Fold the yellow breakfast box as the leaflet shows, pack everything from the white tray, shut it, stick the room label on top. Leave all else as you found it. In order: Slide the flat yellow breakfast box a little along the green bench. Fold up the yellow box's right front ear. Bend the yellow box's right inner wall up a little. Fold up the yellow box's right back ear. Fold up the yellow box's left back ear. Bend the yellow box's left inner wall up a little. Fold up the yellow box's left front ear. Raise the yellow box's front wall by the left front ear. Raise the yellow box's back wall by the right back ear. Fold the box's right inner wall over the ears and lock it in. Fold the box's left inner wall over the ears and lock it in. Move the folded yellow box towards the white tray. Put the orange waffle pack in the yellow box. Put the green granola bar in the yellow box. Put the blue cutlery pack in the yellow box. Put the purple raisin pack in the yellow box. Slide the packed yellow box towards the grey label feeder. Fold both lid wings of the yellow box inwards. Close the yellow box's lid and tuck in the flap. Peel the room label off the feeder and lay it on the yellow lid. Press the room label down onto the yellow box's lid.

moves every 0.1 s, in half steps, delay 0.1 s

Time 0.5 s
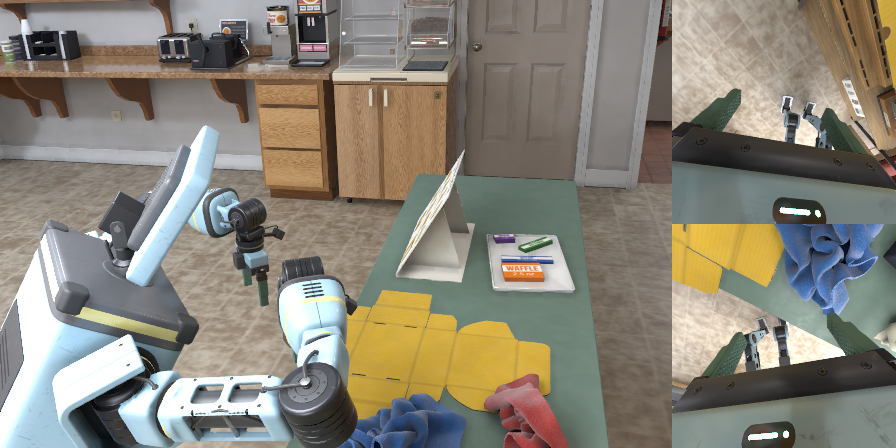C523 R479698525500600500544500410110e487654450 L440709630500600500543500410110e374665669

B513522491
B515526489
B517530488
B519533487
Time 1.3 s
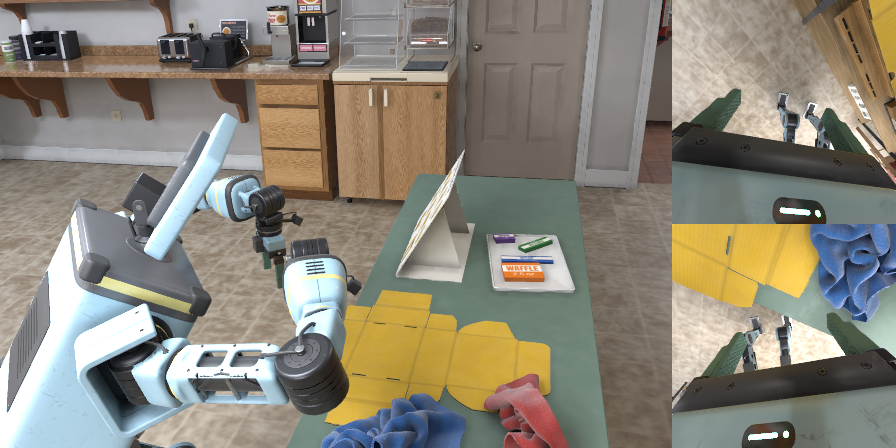C523 R481698546500600500538500407110e484654469 L450709653500600500537500407110e386665696

B518533487
B517530488
B515526489
B513522491
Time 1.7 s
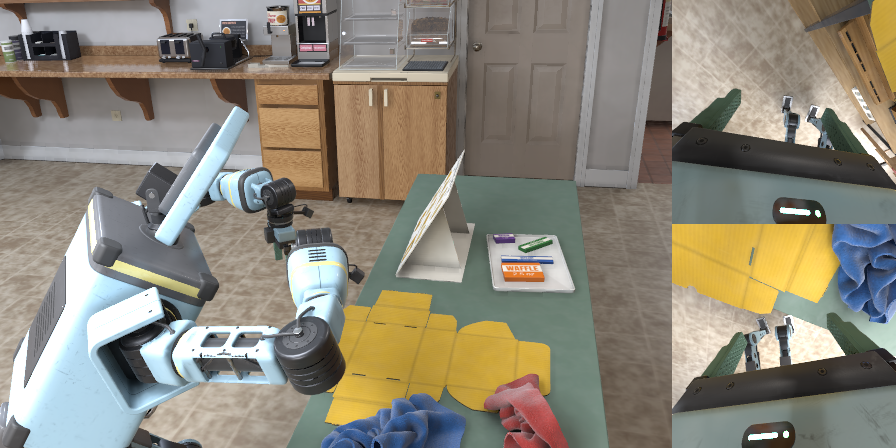C523 R483698558500600500534500406110e483654481 L456709666500600500533500406110e394665711

B510517493
B507512495
B503506497
B501503498
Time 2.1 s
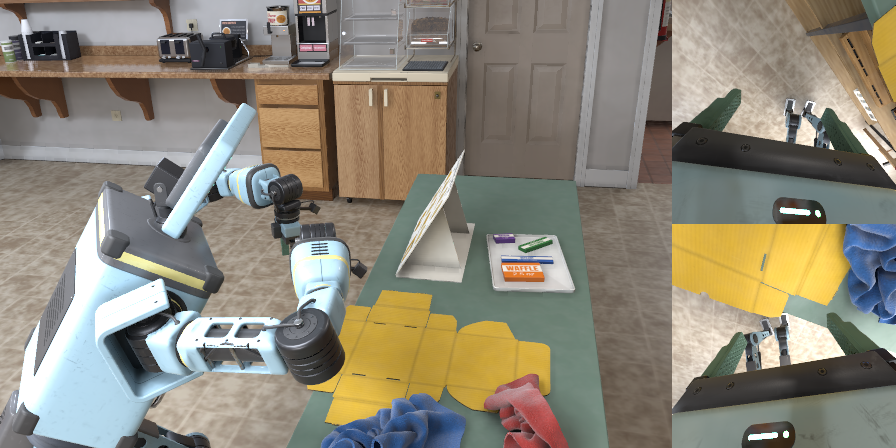C523 R485698563500600500532500405110e482654487 L459709672500600500531500405110e399665720

B500504496
B500508492
B500513486
B500517481
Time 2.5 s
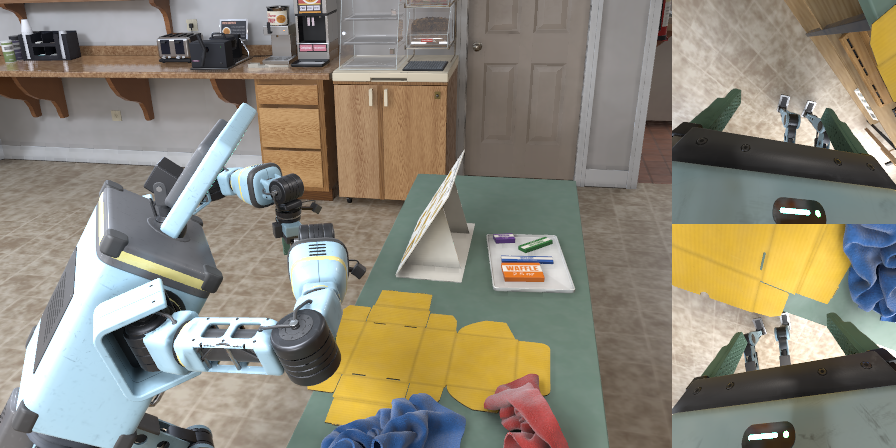C523 R483698563500600500530500405110e481654487 L460709672500600500529500404110e401665721

B501521477
B501525474
B501528470
B501531467
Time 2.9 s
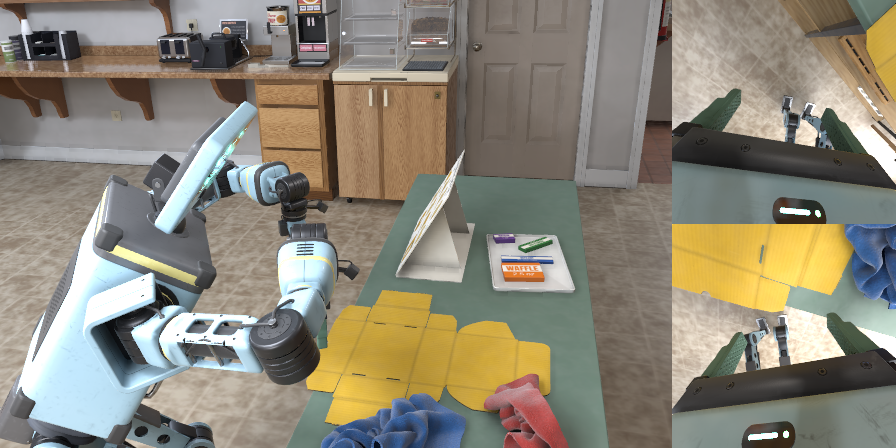C523 R480698564500600500523500403110e472654489 L464709675500600500522500403110e408665727

B501533464
B501535462
B502537460
B502538460
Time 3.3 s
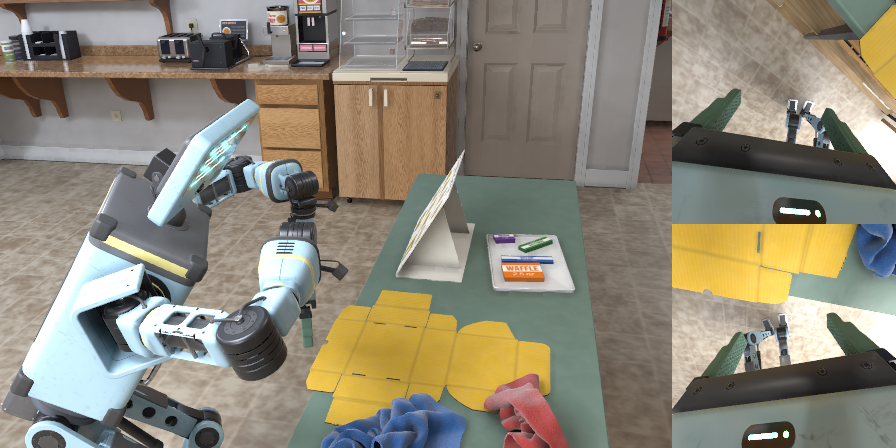C523 R473698566500600500512500401110e458654492 L471709678500600500511500401110e420665736

B502537459
B502537459
B501537460
B501536462
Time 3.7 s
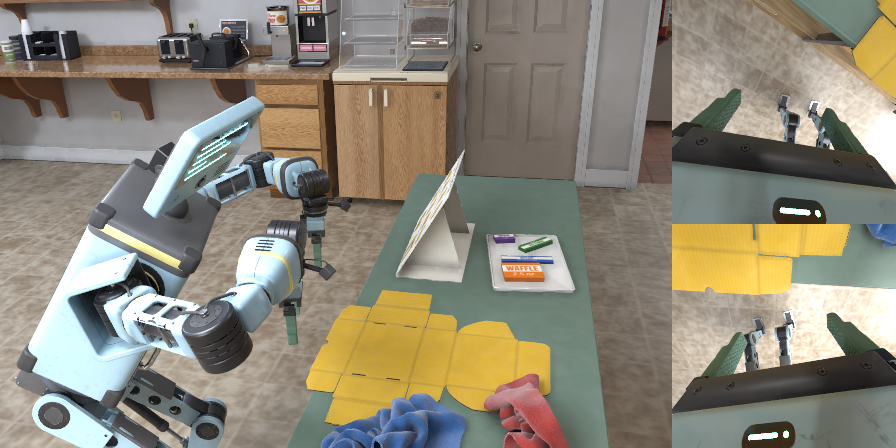C523 R467698569500600500500500400110e443654497 L479709680500600500499500400110e435665744

B501534464
B502531466
B501528468
B501526472
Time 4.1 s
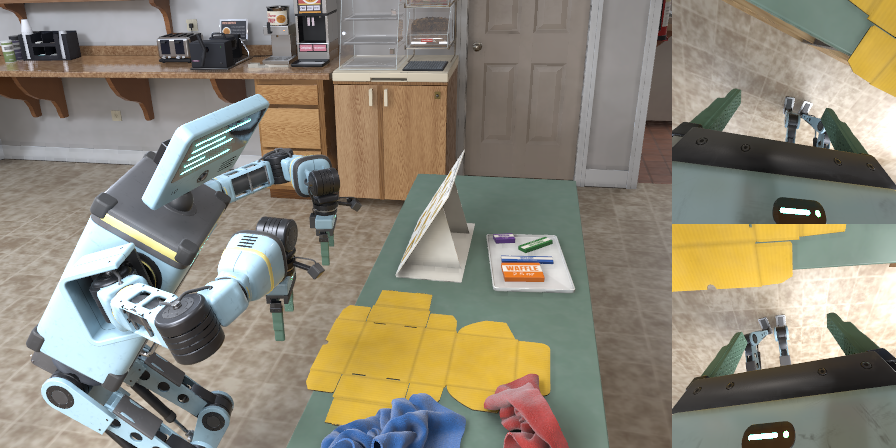C523 R462698573500600500489500401110e430654504 L485709682500600500488500401110e450665751

B501523476
B500518480
B500514484
B500510489
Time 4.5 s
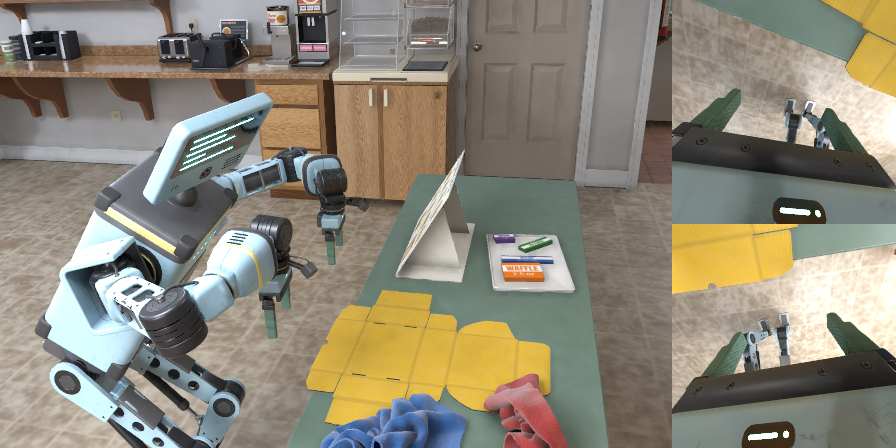C523 R459698576500600500482500402110e421654509 L490709683500600500481500402110e460665754

B500506494
hold
hold
hold
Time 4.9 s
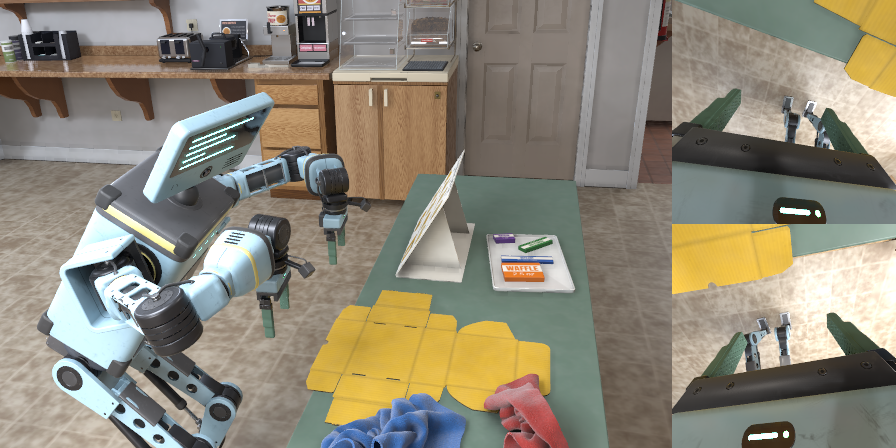C523 R458698576500600500481500402110e419654511 L491709683500600500480500402110e463665754

hold
hold
L519508469493478510500
L538514437488454518500
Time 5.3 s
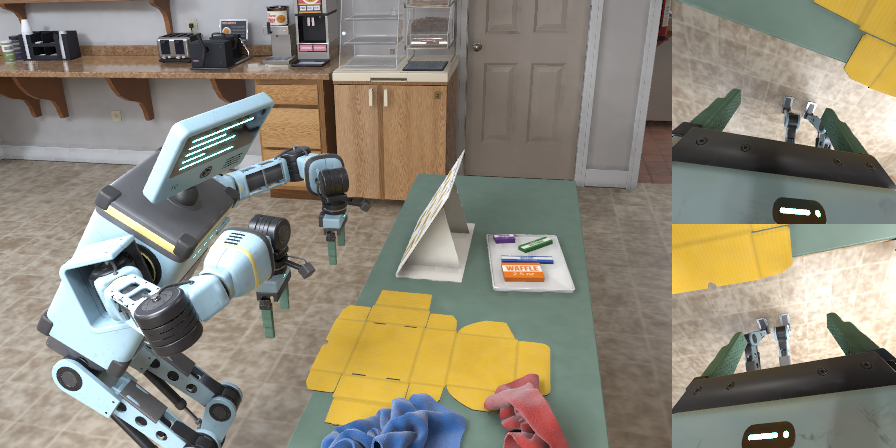C523 R458698576500600500481500402110e419654511 L491709682499600499482499402110e463665754

L546516422487446523500
L546516422487446523500
L547516423485446521500
L547516423485446521500
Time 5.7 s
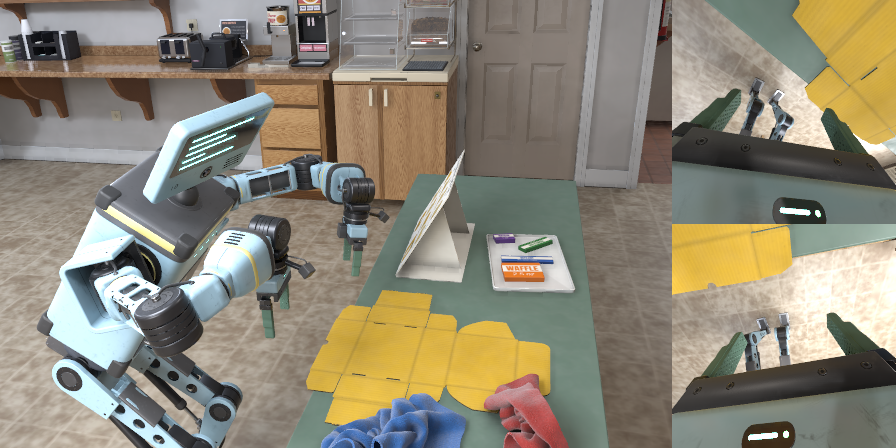C523 R458698576500600500481500402110e419654511 L501712665485598486523490403110e471668742

L547514423485444521500e524512446
L549514422485444521500
L550512423485446521500
L550512423484446520500
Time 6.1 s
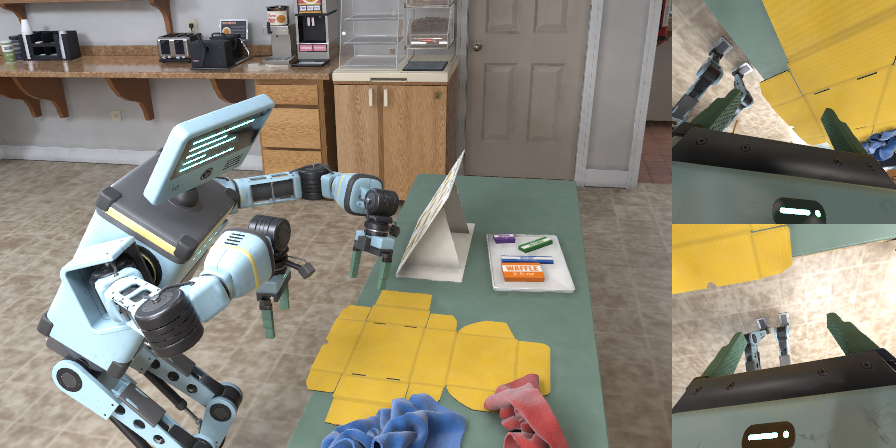C523 R458698576500600500481500402110e419655511 L511716648477592468562488422110e477671729

L550514423484444520500
L553514422485444521500
L553514422485446521500
L550512427486450520500
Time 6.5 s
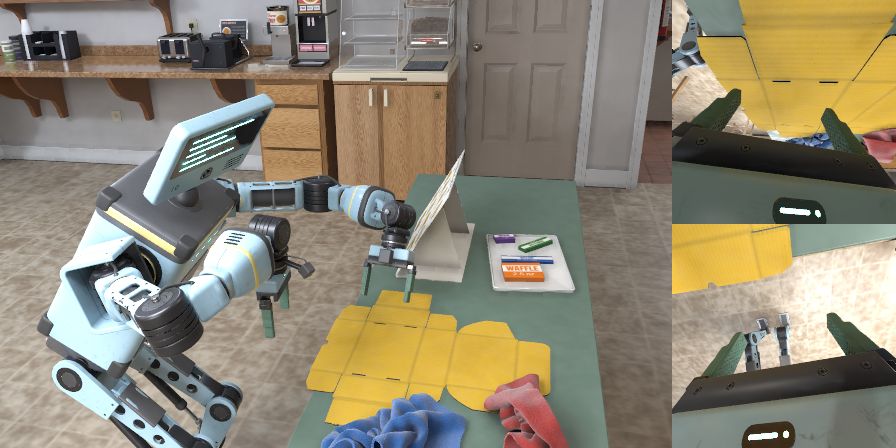C523 R458698576500600500481500402110e419655511 L522718631479584450589495455110e480676717

L532508457490468510500
L512502486496488502500
hold
hold
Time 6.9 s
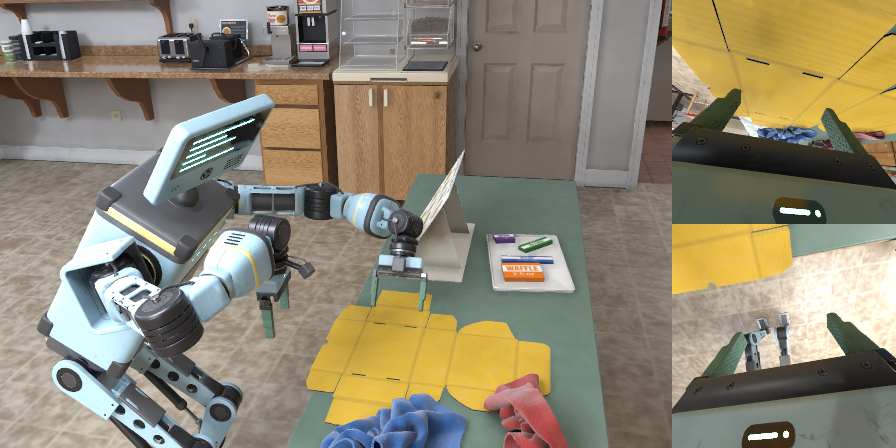C523 R458698576500600500481500402110e419655511 L527720623483580442596501473110e480679709

L493530500500500500497
L486556500
L489558502500500500497
L496542502
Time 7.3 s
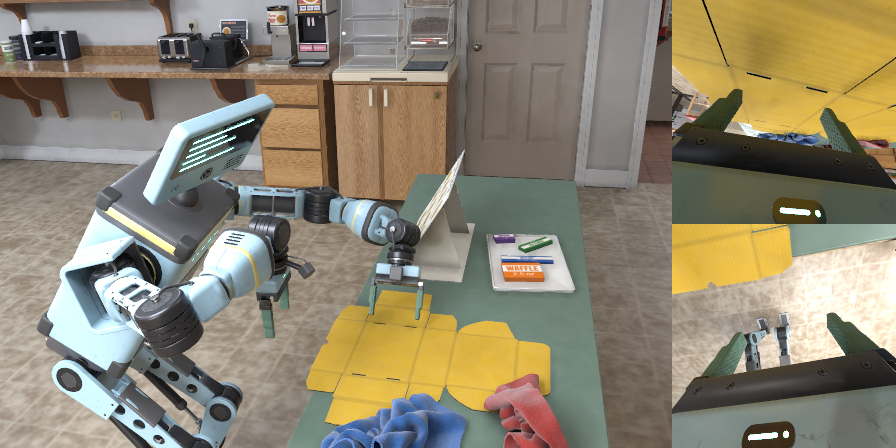C523 R458698576500600500481500402110e419655511 L525727623483580442596501473104e480682710

L499534502501500498497
L500528500
L500520500500500500497
hold
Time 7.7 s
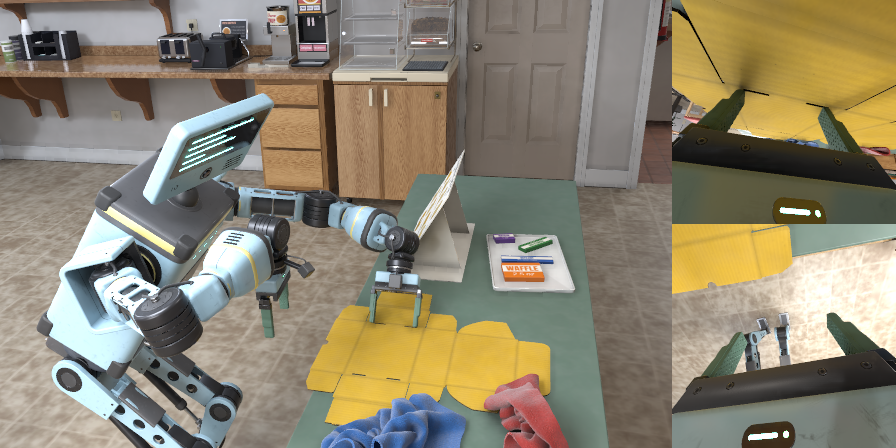C523 R458698576500600500481500402110e419655511 L525732624483579441596500473100e479685710

L501518498501500498497
L501518498
L501516498502500497497
hold
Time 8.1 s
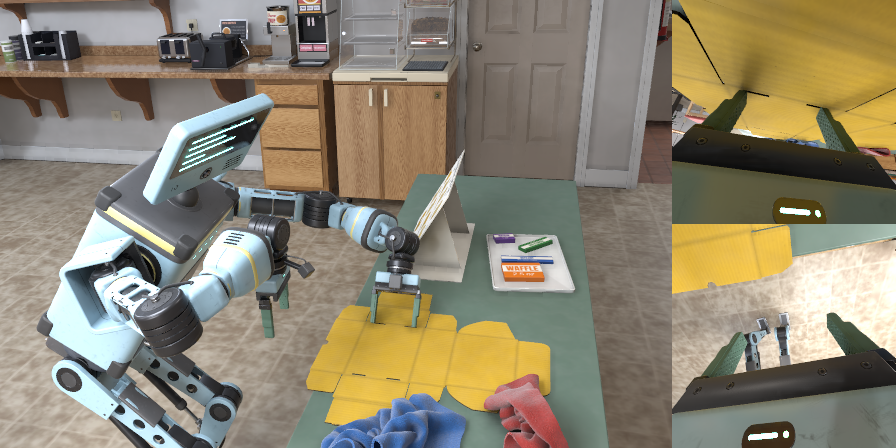C523 R458698576500600500481500402110e419655511 L525732624483579441596501473093e479686710

L501516498501500498497
hold
L501516498501500498497
hold
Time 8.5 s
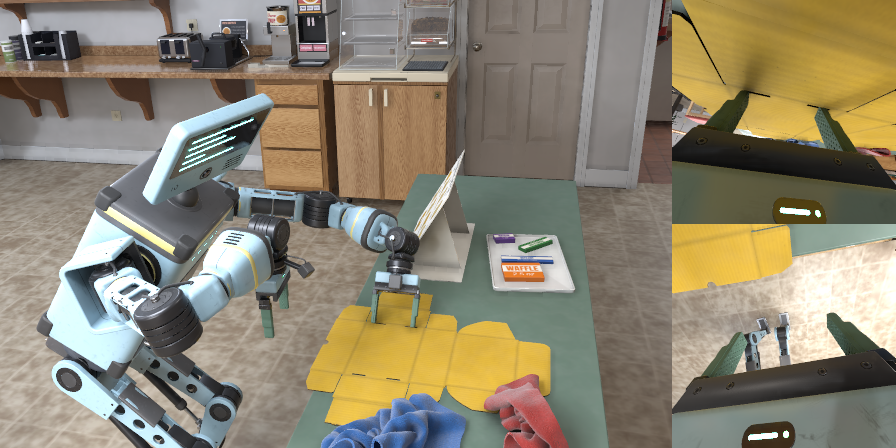C523 R458698576500600500481500402110e419655511 L525732624482579441596501473089e479686710

L504516498502500497497
hold
L504516498501500498497
hold
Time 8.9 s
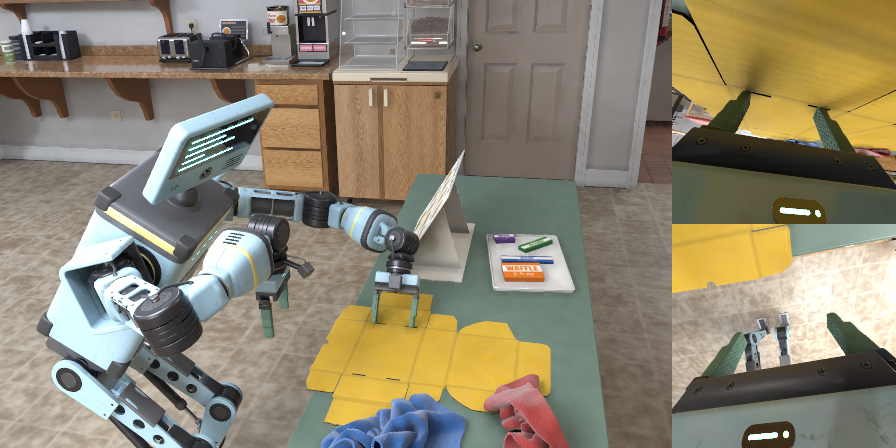C523 R458698576500600500481500402110e419655511 L525732624482579442596501473084e479685710

L503516499501500496497
hold
L503516499502500497497
hold
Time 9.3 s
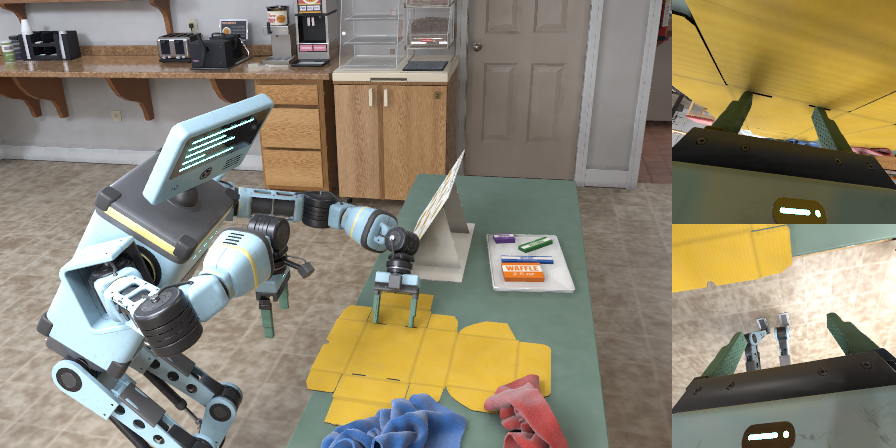C523 R458698576500600500481500402110e419655511 L525732624482579441596501472080e479686710

L504516498502500497497
hold
L504516498501500498497
hold
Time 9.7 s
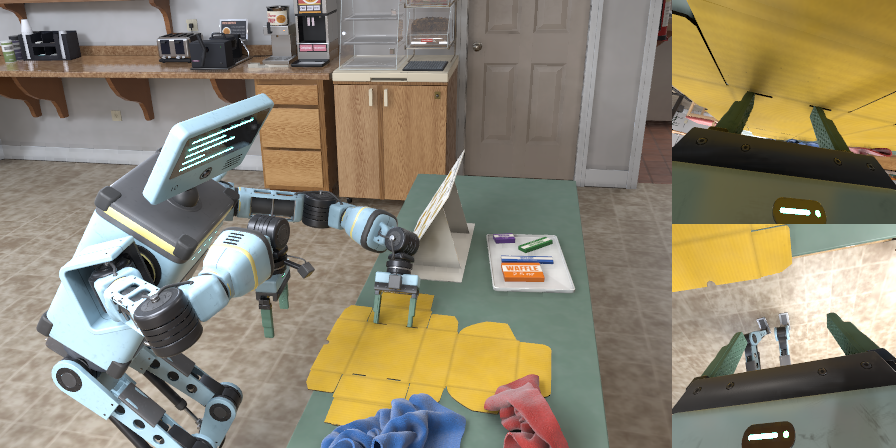C523 R458698576500600500481500402110e419655511 L525732624483579442596501472074e479686710

L503516499501498498497
hold
L501516498501498498497
hold
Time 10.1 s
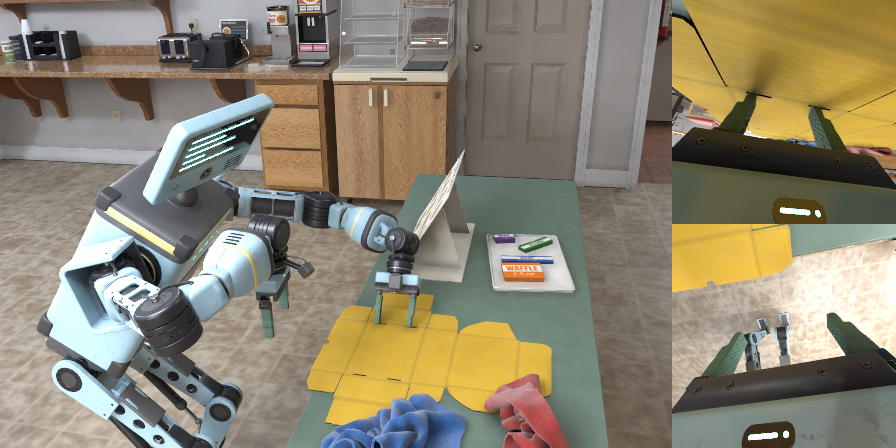C523 R458698576500600500481500402110e419655511 L525732624483579441596500472069e479686710

L501516498503498499497
hold
L501516498503498499497
hold
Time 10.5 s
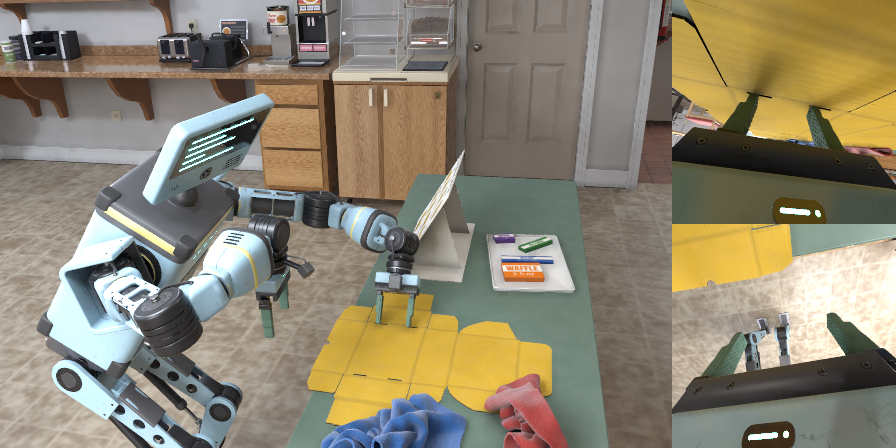C523 R458698576500600500481500402110e419655511 L525732624483579441596500472065e479686710

L501516498501500498497
hold
L501516498502500501497
hold
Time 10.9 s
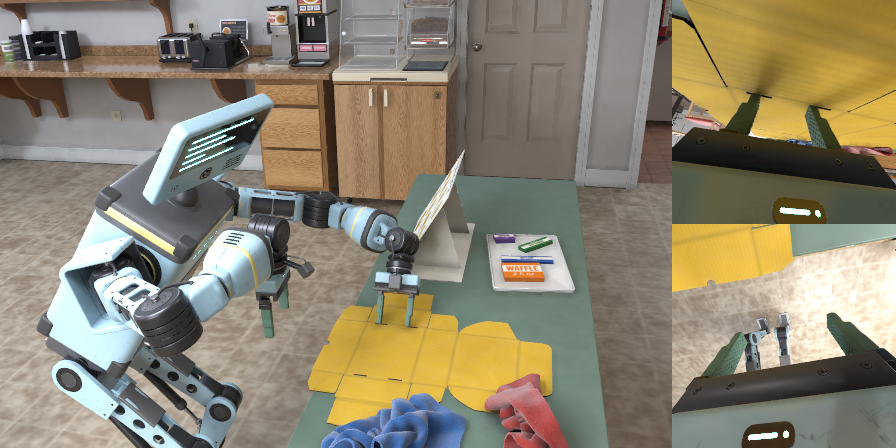C523 R458698576500600500481500402110e419655511 L525732624483579441596500472062e479686710

L498516499503500499497
hold
hold
hold
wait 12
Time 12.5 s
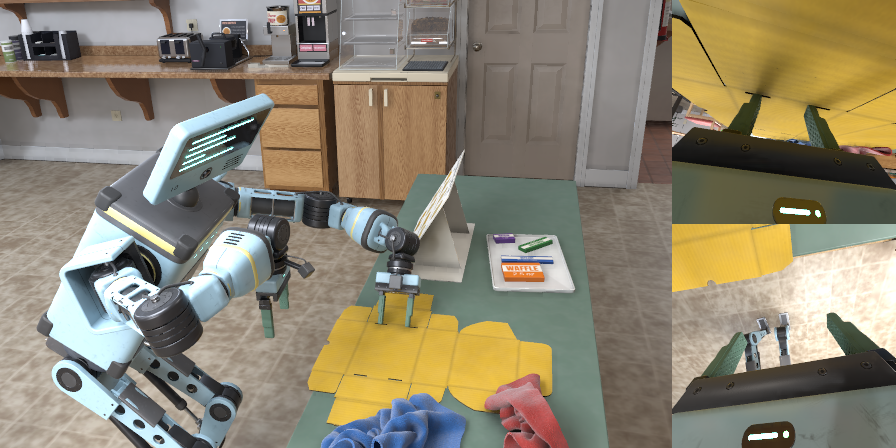C523 R458698576500600500481500402110e419655511 L525732624483579441596500472059e479686710

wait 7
L479514524502496501500e493498542
L460514548502492501500
L451516561503492499497
R505506503500502500462 L450516563503494499500
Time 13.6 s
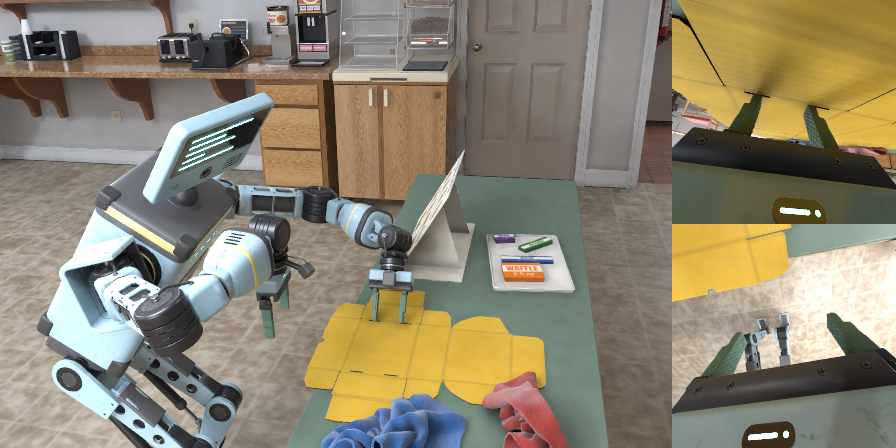C523 R458698576500600500481500402110e419654511 L521732629486579440597499476058e478685718

R528532509502508494500 L450516563503494499497
R551558518502514487500 L453516558504494501500
R562570523501516484500 L469516539503498502504
R560568522503516485500 L486510517
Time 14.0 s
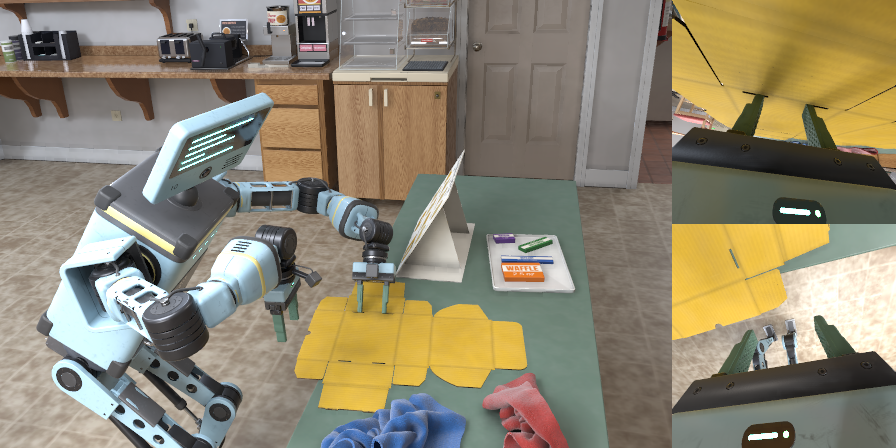C523 R465706578506600501474502404073e421657512 L512732641489579440598499482053e473684736

R539544514502510489500 L494480505
L496452502
L500452500
hold
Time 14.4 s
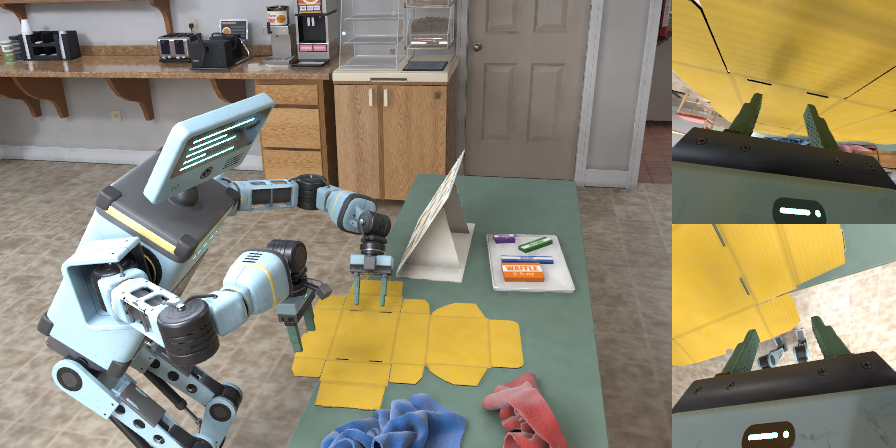C523 R472714581512599501468505405072e426662515 L511726642489579440598500481058e472682738

L500500500
hold
R500504500 L498500499501504498540
R504528501e503508502 L496498492506524487540
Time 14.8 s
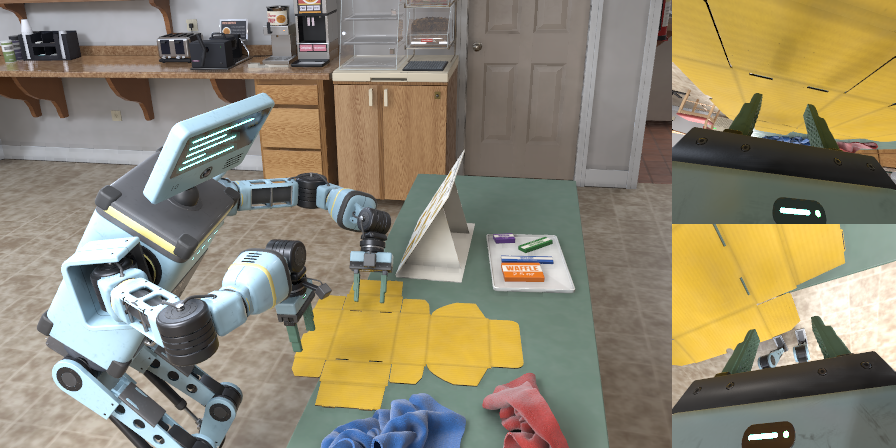C523 R472713581513599501468505405072e425662515 L511725642488580441598500480058e472681738

R510554500500498500500e503518499 L496496485511548476540
R513566499 L495496482516560472527
R513562499 L494496481516560472500
R507538500 L495496482515560471500
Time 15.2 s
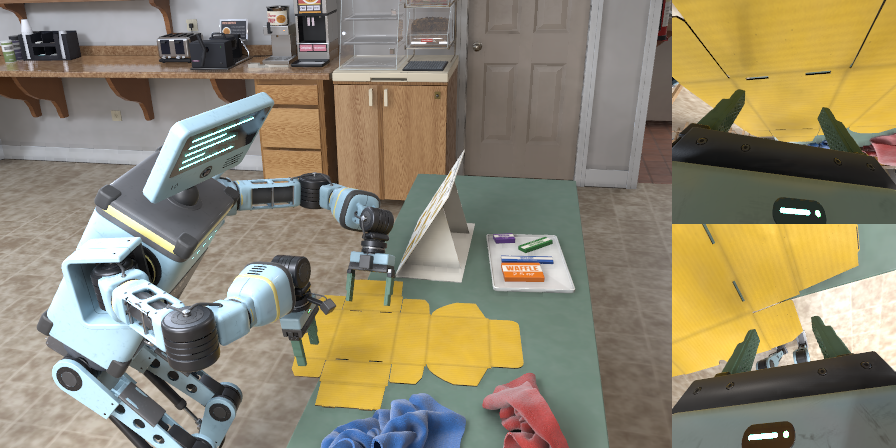C523 R474725581512599502469505405072e426666515 L509725639484587453584487447100e475679731

L497494483515560471500
L497494483516560472500e515474450
R500500500 L498494482516560472500e513470453
L498494482515560471500
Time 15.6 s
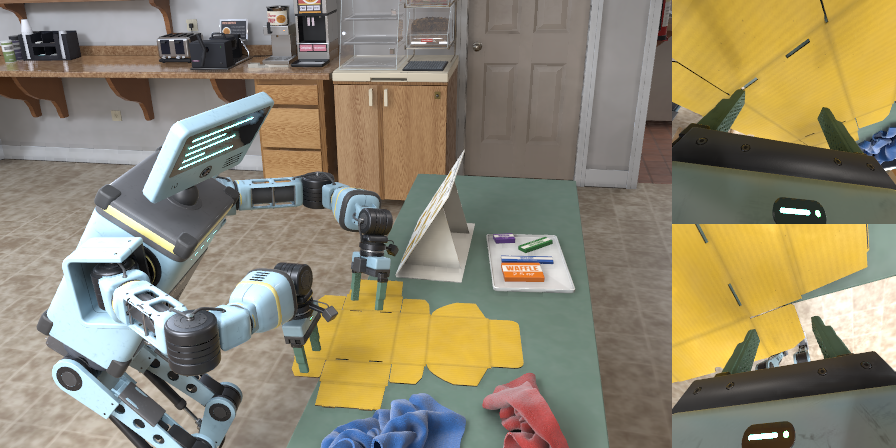C523 R474728581513599501469505405072e427668515 L509723635486595471548481414100e479675721

L500494483515560471500
L501492481516560470500
L499494480515560471500
L499496480516558472500
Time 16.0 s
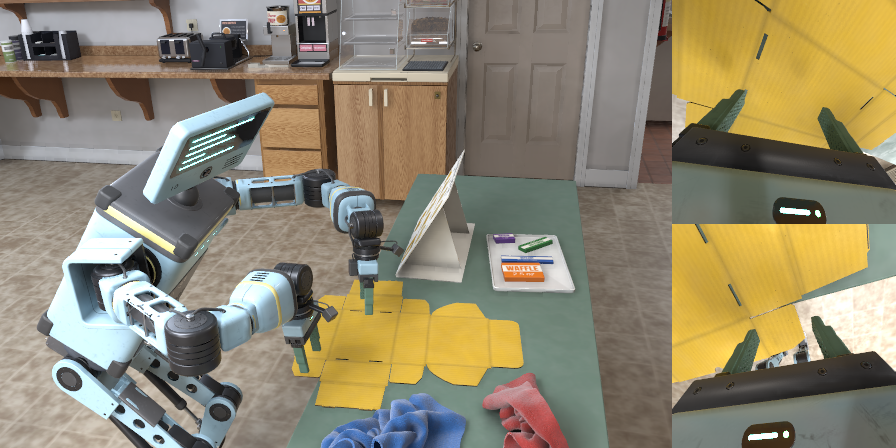C523 R474728581512599501469505405072e427668515 L508722631498599485500485401100e480670712

L502502482515554474500
L501522484512544479500
L501540488507532486500
L502532494503518492500
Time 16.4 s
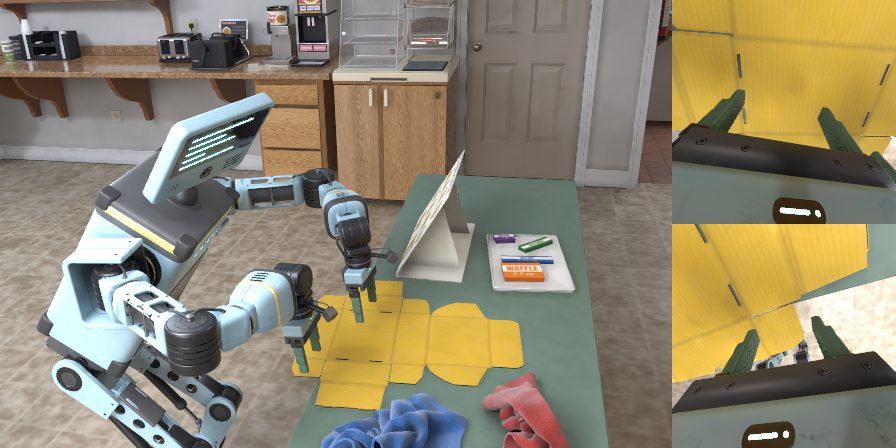C523 R474728581513599502469505405072e427668515 L508725628512599493463498407100e481667706

hold
hold
hold
R501522503 L502522501
R500542507 L503542502
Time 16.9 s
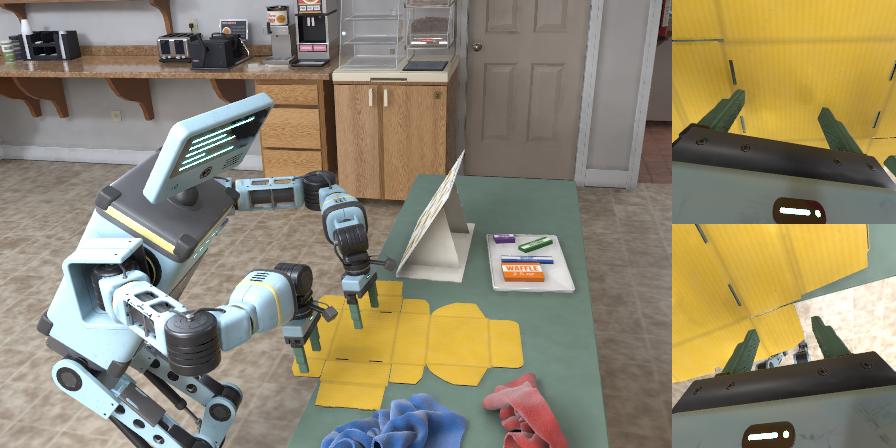C523 R474728581512599502469505405072e427668515 L509728627514599493458500409100e481669706

R502542508 L503542502
R503526509 L500524500
R504514519 L500520500
R505506528500498500500
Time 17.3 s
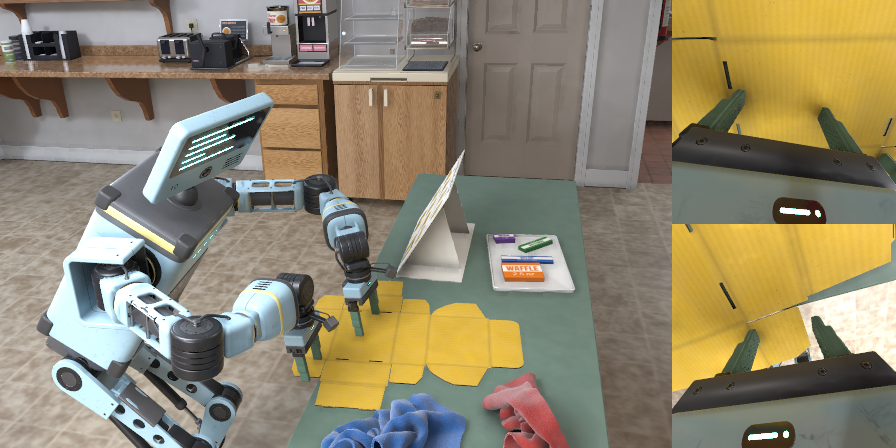C523 R474735583513599502469505405072e428672517 L509733627514599493458499409100e481672706

R505504521 L500520500502500501500
R504500515
R505490513
R507480514e507484507
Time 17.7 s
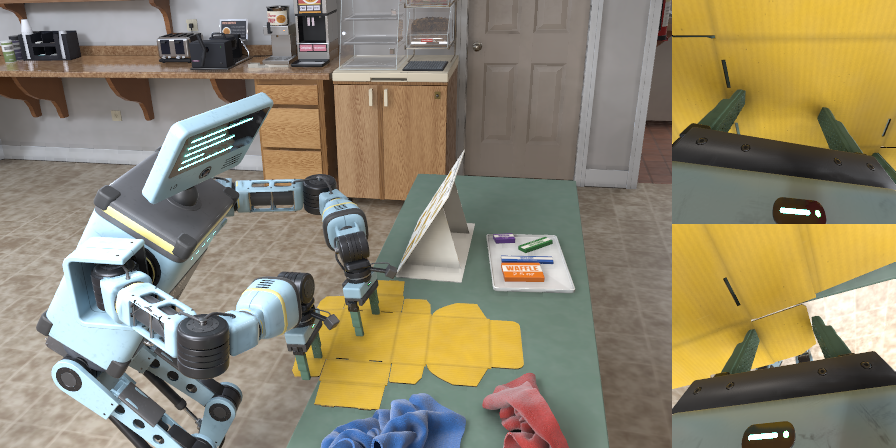C523 R475736586512599501470504405073e431673519 L509733627514599493458500409100e481672706

R508472517
R508466520
R509464526
R510462531507500497500
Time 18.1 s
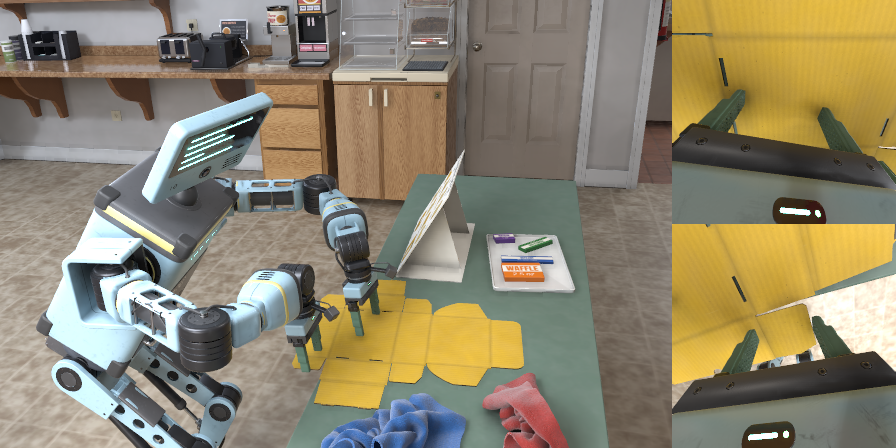C523 R475731587512599500470504405074e432669520 L509733627514599493458499409100e481672706

R512460540521500495500
R513462545533500494500
R512466547539500493500
R511474548539498493500
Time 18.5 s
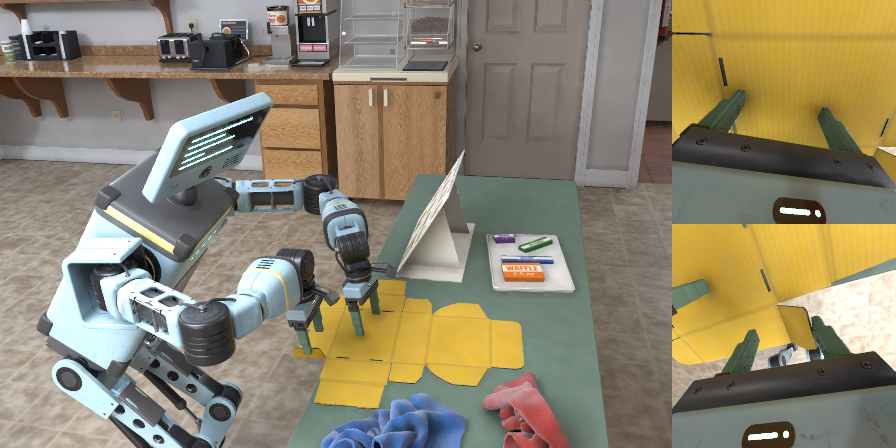C523 R476722594514598512470515406072e432668520 L509733627514599493458499409100e481672706

R509490550537494492500
R508506552534490489500e490530490
R506520548530488489500e492532494
R506526545524488490500
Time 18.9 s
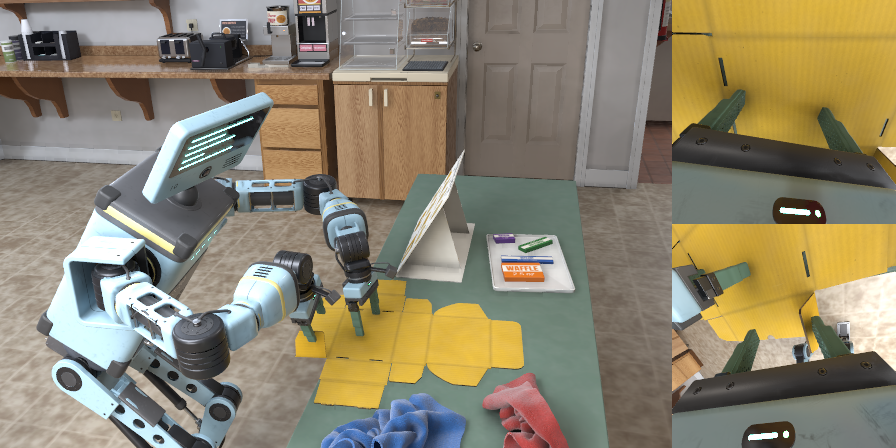C523 R478719605519591538475542412072e430673518 L509733627514599493458500409100e481672706

R504532537514490493500
R504536527503494495500
R504532515
R503518502
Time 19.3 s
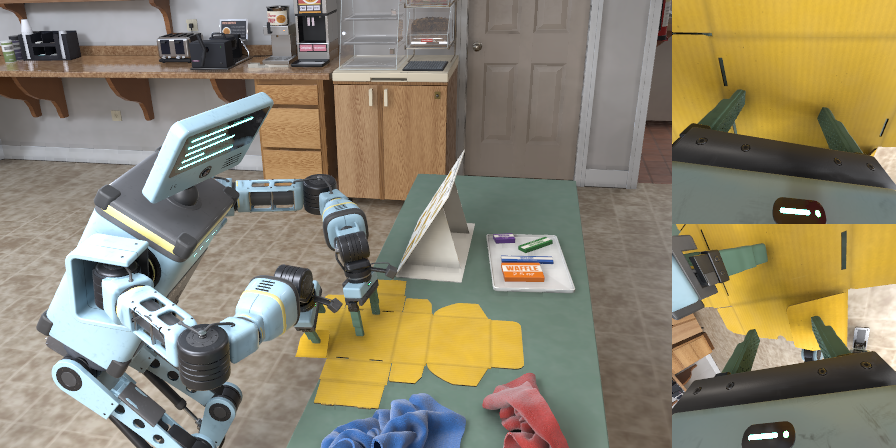C523 R479725613521585549484552416072e431679519 L509733627514599493458500409100e481672706

R499480477489500502500
R494446452475498505500
R496436442467498506500
R500448440467500506500
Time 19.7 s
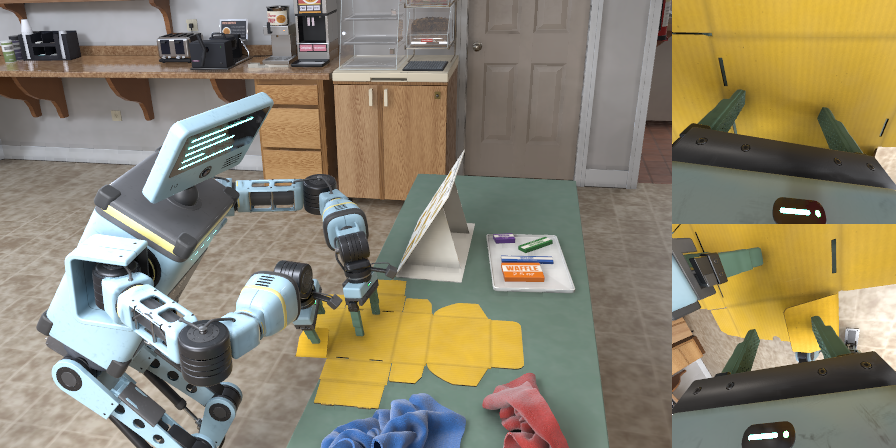C523 R478722609520589541484544412072e431675519 L509733627514599493458500409100e481672706

R510462436469502506500
R518476430474504506500e497460501
R531492422479504505500
R539504415485506504500
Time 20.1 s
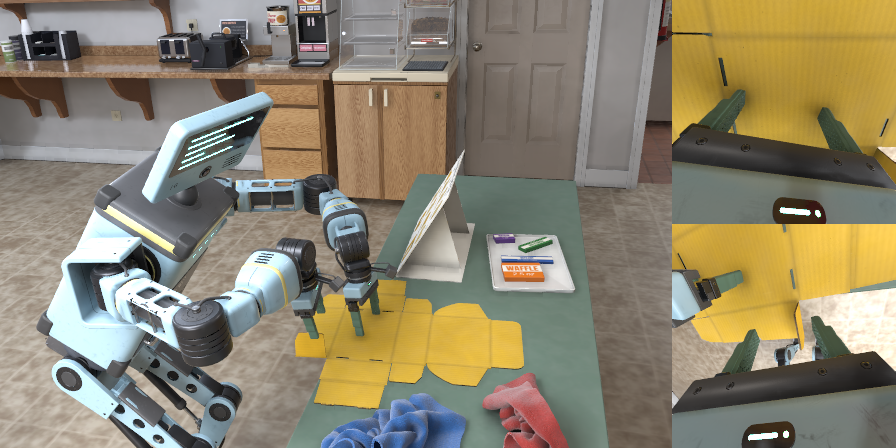C523 R480713595516597520482522404072e431665519 L509733627514599493458499409100e481672706

R542512410489508502500
R545514409492508502500
R545514409492508502500
R544514411492508502500
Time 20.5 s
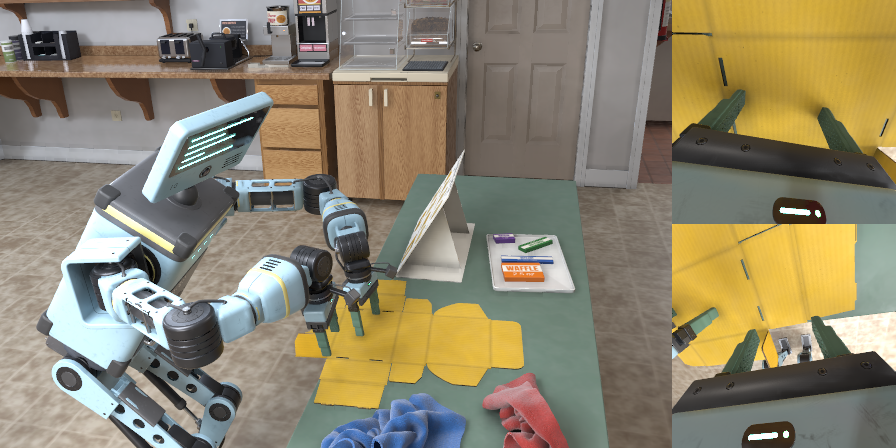C523 R488715576514598510477513404072e427665516 L509733627514599493458500409100e481672706

R541520414492508502500
R537528421493506503500e495502497
R527548439494504501500
R515560457496504499500
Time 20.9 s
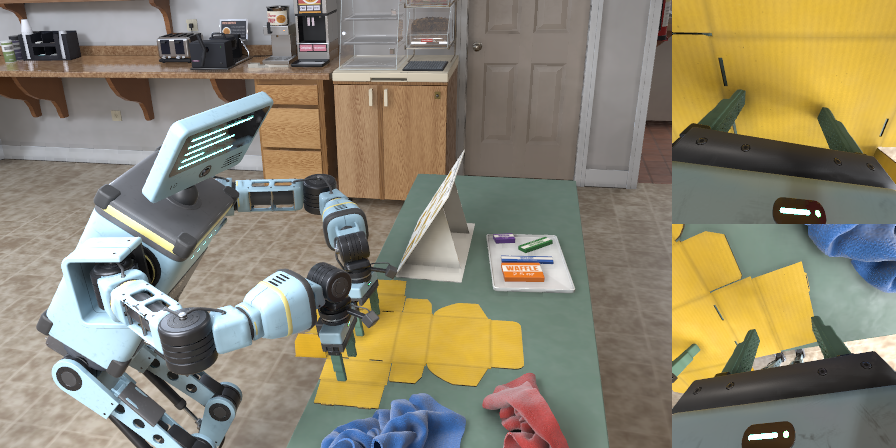C523 R497719558513599504471507405072e425666514 L509733627514599493458500409100e481672706

R506546477
R503516492
R503502499
hold
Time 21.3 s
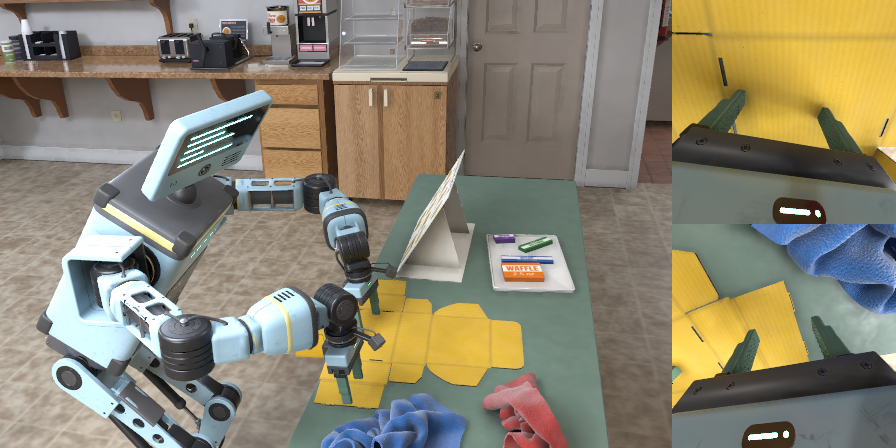C523 R498728552513599502470506405072e425670514 L509733627514599493458499409100e481671706

hold
hold
R503502499
hold
R503502499
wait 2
R502524508500502500500
R500544517500504500500
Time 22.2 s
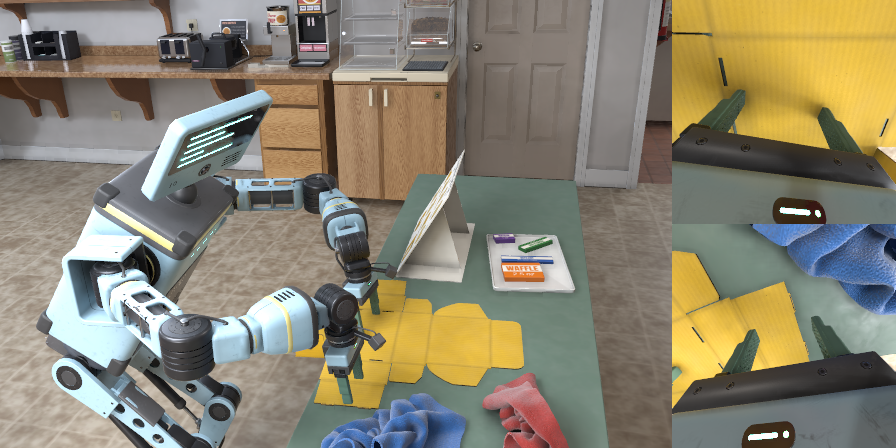C523 R499728552513599502470505405072e425670514 L509733627514599493458499409100e481671706

R500544514
R502528511
R505514518
R507508529502500501500
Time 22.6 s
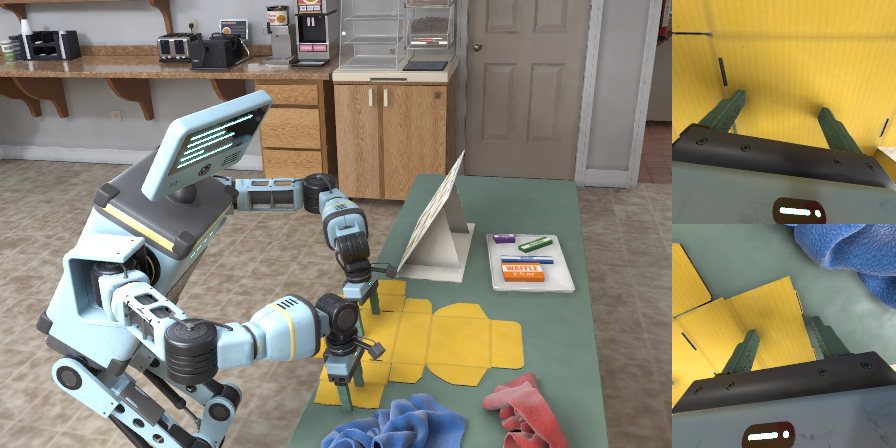C523 R498735555513599501468505405073e426673515 L509733627514599493458500409100e481671706

R506508526
R503506517
R505494518
R505482521
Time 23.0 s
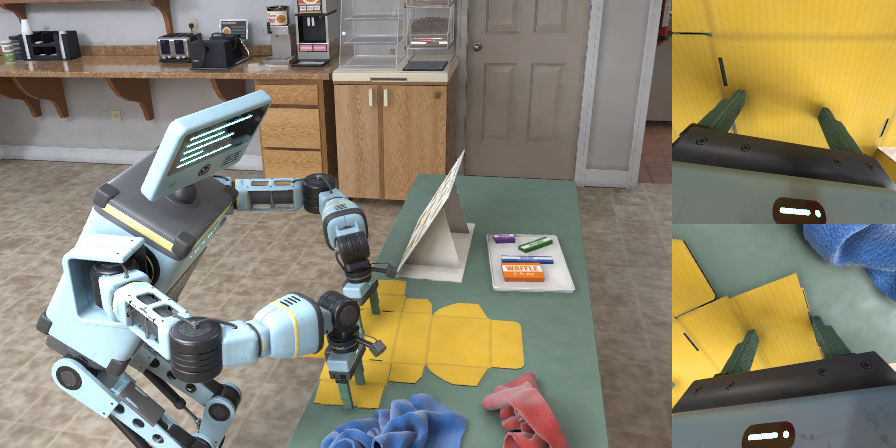C523 R499735557512599499467503406074e428673516 L509733627514599493458500409100e481671706

R505468525
R506462531
R507460536
R508460542
